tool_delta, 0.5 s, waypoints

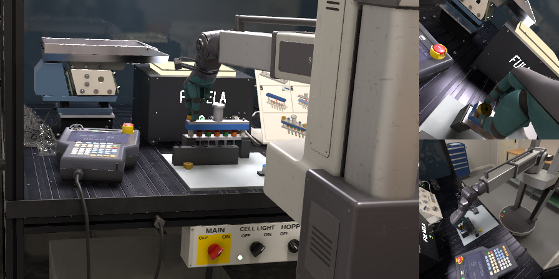R -25 379 1852, 0 100 0, -28 0 96, 4, tips 13 31 122, 17 64 122, 6 35 81, -9 30 75, -17 32 65. Base. Camera 509, 1 23 97, 100 -6 0

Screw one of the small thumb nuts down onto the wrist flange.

R500500500500500500505t492499499i507504500m500500500r500500500l500500499 B500500500
